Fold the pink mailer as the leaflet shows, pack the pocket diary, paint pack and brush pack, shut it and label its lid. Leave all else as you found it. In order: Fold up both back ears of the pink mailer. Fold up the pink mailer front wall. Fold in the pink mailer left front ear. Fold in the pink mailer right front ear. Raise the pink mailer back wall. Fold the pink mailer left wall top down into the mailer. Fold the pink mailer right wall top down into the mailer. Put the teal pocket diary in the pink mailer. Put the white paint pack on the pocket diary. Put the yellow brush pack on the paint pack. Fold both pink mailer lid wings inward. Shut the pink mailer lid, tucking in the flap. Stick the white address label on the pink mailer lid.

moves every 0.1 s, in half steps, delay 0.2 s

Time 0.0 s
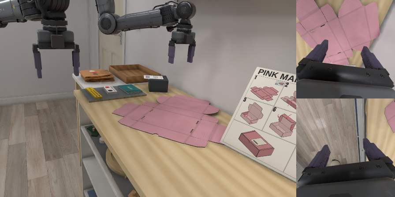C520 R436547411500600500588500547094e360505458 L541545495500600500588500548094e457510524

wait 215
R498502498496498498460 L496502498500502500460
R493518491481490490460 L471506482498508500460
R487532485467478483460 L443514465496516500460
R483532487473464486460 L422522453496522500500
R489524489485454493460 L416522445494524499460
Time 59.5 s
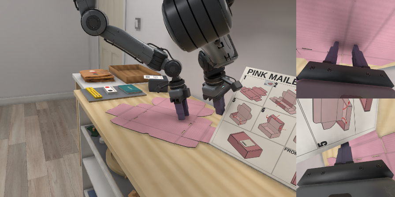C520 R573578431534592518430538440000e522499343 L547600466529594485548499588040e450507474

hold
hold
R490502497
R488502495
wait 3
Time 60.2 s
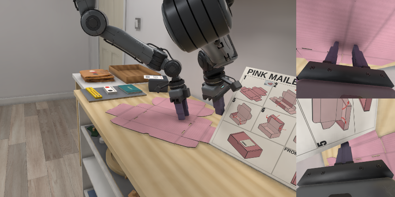C520 R572578431535592518430538440000e521499343 L547600466530594484548499588040e449508474

R497502494 L470534495
R501502488 L468538495
R503502486
R501500488498500502500
R499500490
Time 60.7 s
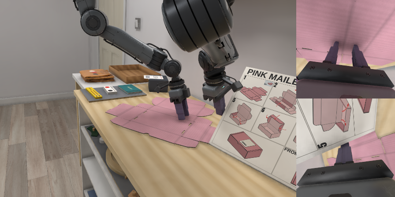C520 R573578430535592518430538440000e521499342 L547600466530594484548499588040e449508474

R501498486
R504498482
R508498481
R510500477
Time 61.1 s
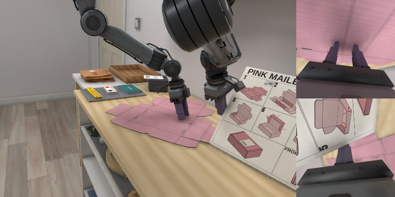C520 R574577429534593518430537439000e522499342 L547600466530594484548499588040e449508474

R512500475
hold
hold
R510502475496502498500
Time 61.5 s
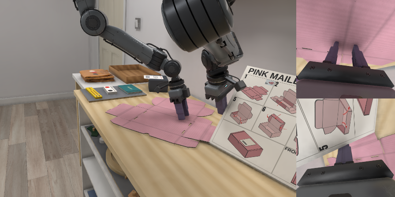C520 R574577429533593519430537439000e522499341 L547600466530594484548499588040e449508473

hold
hold
R512502475496504498500
R512500473496506498500
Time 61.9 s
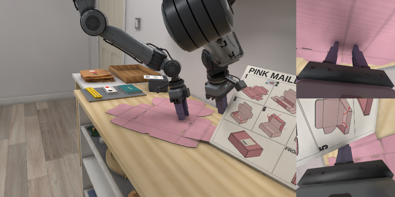C520 R574577429533592519430538439000e522498341 L547600466530594484548500588040e449508473

R512498473496508500500
R510498475496508500500
R508500479496508498500
R506498480
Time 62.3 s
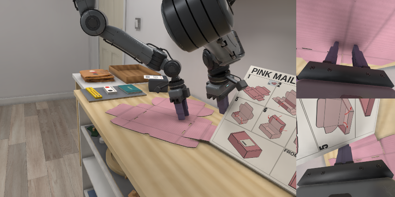C520 R575576428533593518428537441000e521499341 L547600466530594484548500588040e449508473

R506498482498506500500
R504498482498506500500
hold
hold
